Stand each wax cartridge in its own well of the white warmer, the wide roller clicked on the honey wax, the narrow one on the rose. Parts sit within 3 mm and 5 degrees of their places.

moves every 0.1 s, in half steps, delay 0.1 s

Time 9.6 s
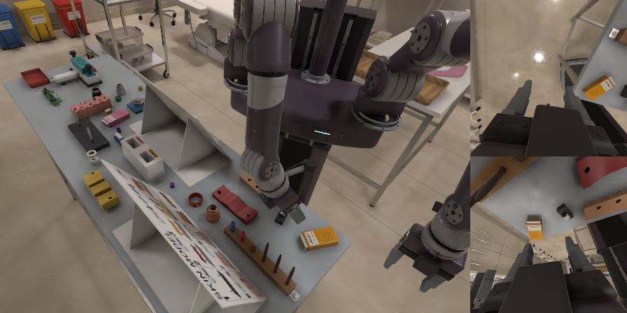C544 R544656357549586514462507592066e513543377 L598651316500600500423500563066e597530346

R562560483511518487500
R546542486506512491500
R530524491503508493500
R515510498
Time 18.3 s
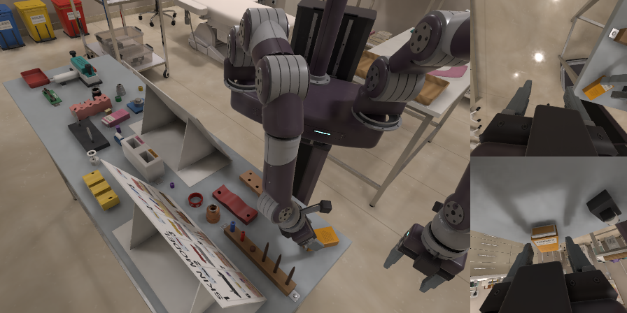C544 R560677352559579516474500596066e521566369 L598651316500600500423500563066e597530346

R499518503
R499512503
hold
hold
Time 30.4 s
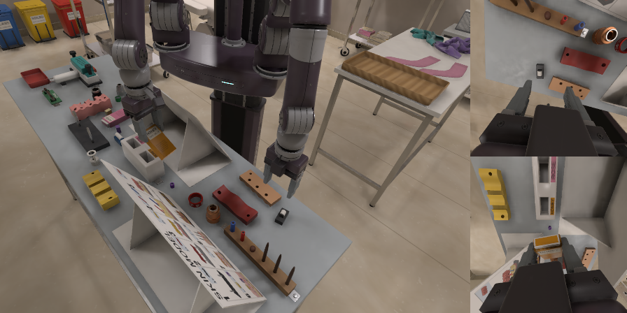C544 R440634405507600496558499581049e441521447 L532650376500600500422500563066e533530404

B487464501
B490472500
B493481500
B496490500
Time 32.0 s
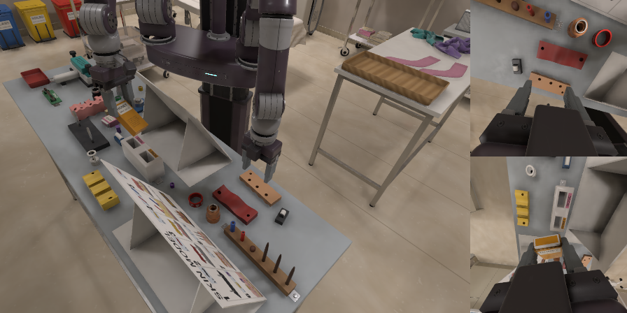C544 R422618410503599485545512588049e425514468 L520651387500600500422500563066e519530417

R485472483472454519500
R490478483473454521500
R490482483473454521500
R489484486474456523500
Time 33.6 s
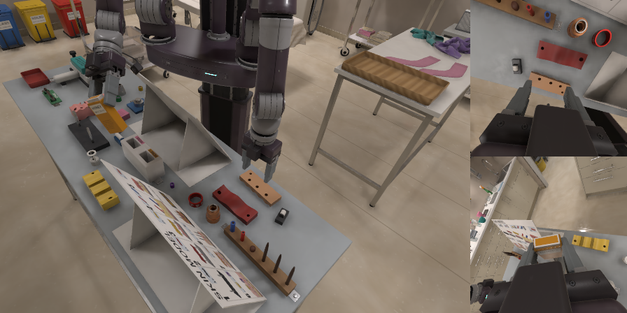C544 R416606396504555417412542524049e422513478 L520651388500600500422500563066e519530417

R504496495477458531500
R505500497478458530500
R506500499481456530500
R505502501483454529500
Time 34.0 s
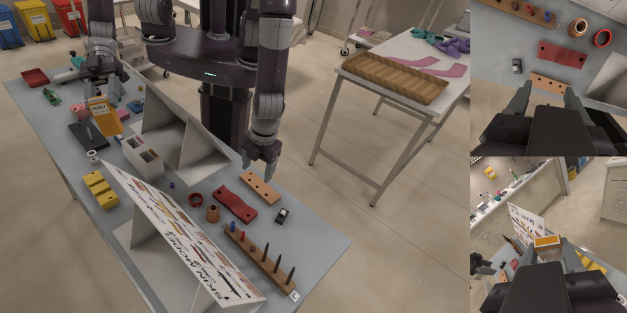C544 R418606395520543412403521488049e416517474 L520651387500600500422500563066e519530417

R505502501484452528500
R507504500486452527500
R508506502488450526500
R509508506490448522500
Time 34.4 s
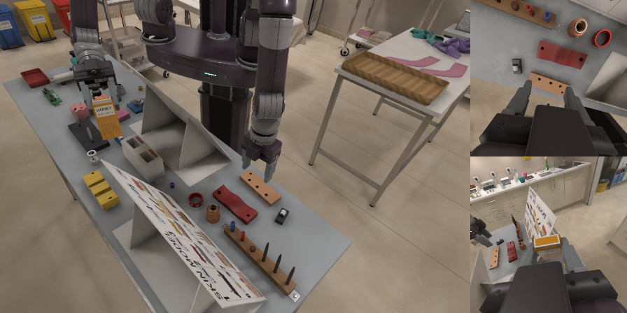C544 R419607395542540419412497453049e409521470 L520651388500600500422500563066e519530417

R510510508494448520500
R510512508497448518500
R511512510498446515500
R510512513499444514500
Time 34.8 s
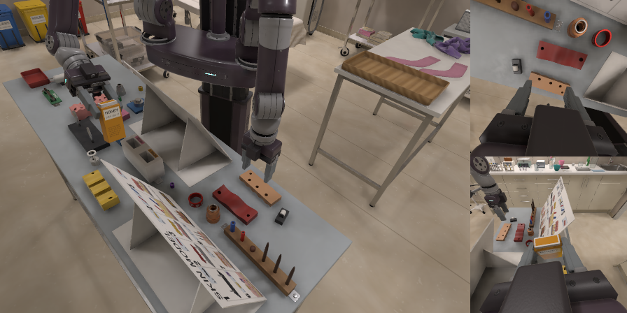C544 R421610396565545439439483423049e403525466 L520651388500600500422500563066e519530417

R509514515499444514500
R509516515501444513500
R510518517505444511500
R510520517506444510500
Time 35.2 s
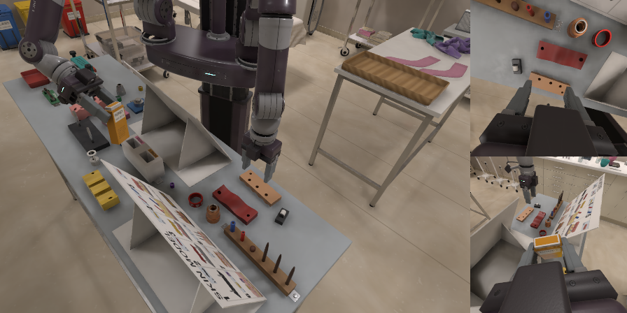C544 R423614399579554471479479404049e400531459 L520651388500600500422500563066e519530417

R510522517507446507500
R510524520507444507500
R509526523507444507500
R510532524510444508500
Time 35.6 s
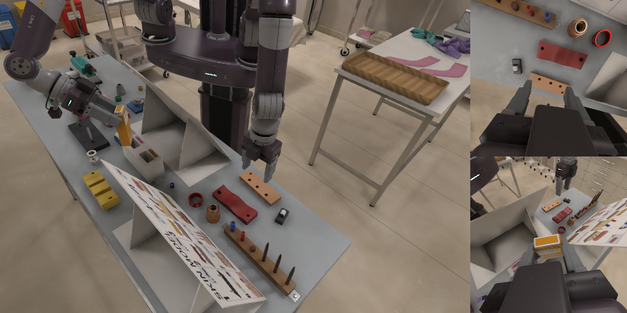C544 R425619403580560509521485403049e400541450 L520651387500600500422500563066e519530417

R512538523511446507500
R513546525511450507500
R514554527511456507500
R517558527508468505500
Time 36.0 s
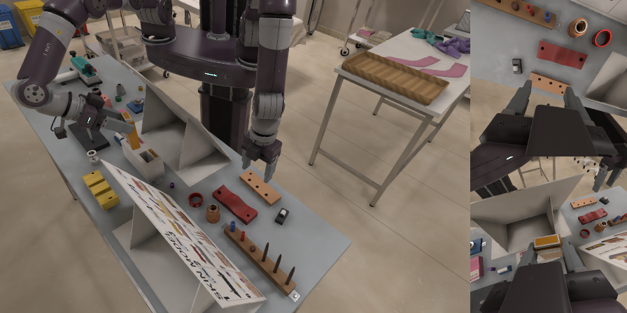C544 R427629407566562543557496418049e405555440 L520651387500600500422500563066e519530417

R517554525504480502500
R514542519501488502500
R508528514501492502500
R504514507
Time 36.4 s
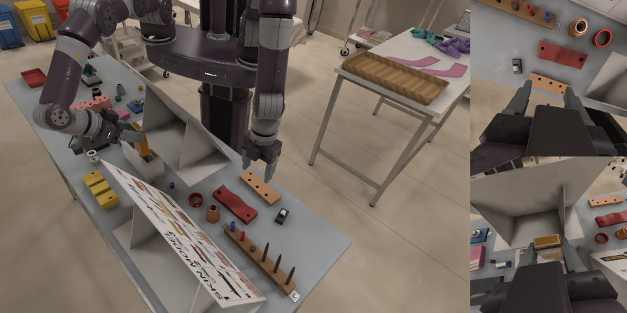C544 R430639412557562554569500428049e410565436 L520651387500600500422500563066e519530417

hold
hold
hold
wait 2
R500496504
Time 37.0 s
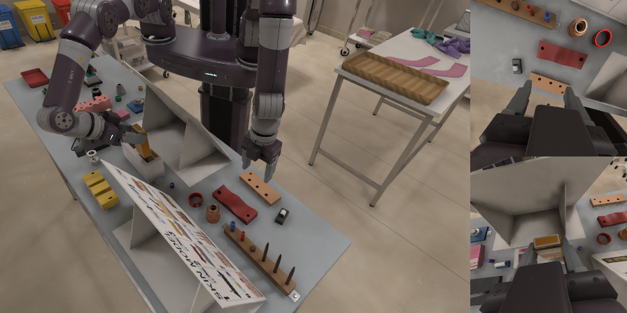C544 R430641412557562555569500428049e411566436 L520651387500600500422500563066e519530417

hold
hold
hold
R500502504
R501508506
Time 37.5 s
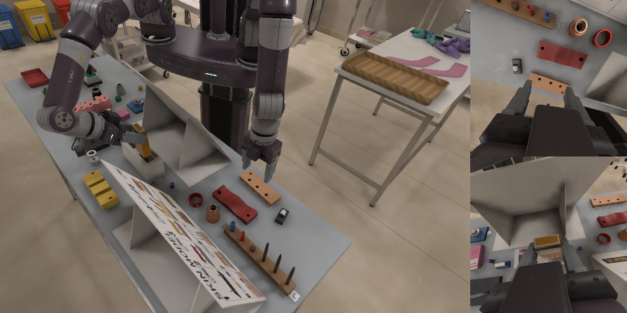C544 R431641412557562554569500428049e411566436 L520651387500600500422500563066e519530417

R503514505502502499500
R505518504
R503520505
R500518504
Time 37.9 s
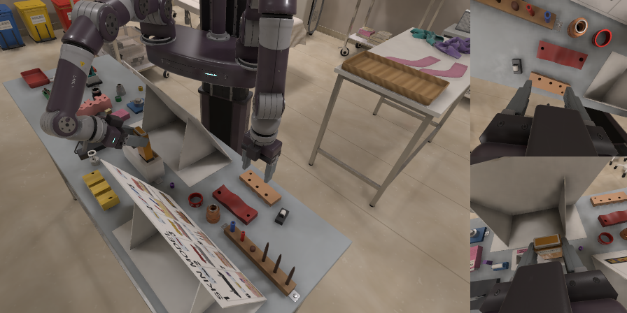C544 R431644412557561555569500427049e411568435 L520651387500600500422500563066e519530417

R499514503
R499508503
hold
hold
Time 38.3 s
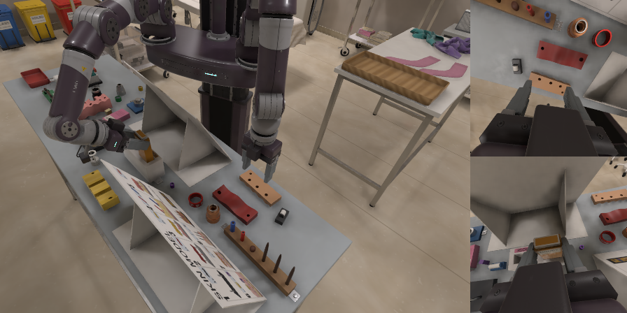C544 R432647412557561554569500427049e411571435 L520651387500600500422500563066e519530417

hold
R499506503
R499514503
R499522503
R499528503
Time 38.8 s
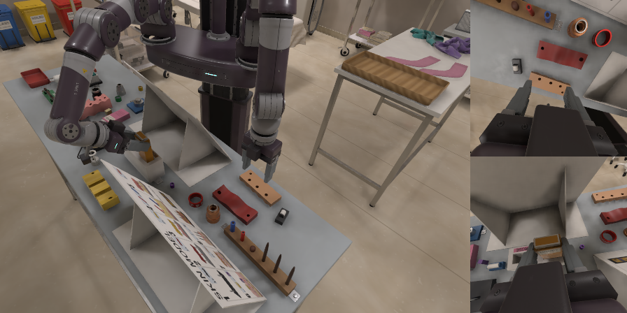C544 R432649412557561555569500427049e411572435 L520651387500600500422500563066e519530417

R500532504
R500532504
R499526503
R499522503
